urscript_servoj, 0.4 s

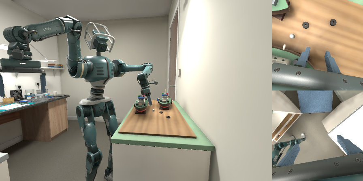R joints 138 15 123 86 32 61 109, 356 -579 264, 0 0 -100, 0 -100 0, 110. L joints 91 23 -105 92 -106 81 107, 512 106 113, 23 19 -95, 56 -83 -3, 43. Torso joints 464. Base. Camera 995 -687 330, -61 78 -13, 79 62 0
servoj([2.4088, 0.2653, 2.1394, 1.5093, 0.5510, 1.0689, 1.9076]) # right
rq_move(0) # right
servoj([1.5874, 0.3932, -1.8392, 1.6110, -1.8566, 1.4199, 1.8625]) # left
rq_move(155) # left
set_torso([0.464])
set_base([0.000, 0.000, 0.0000])

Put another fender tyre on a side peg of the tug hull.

servoj([1.5123, 0.1832, -2.0373, 1.3096, -2.2742, 1.4052, 2.0541]) # left
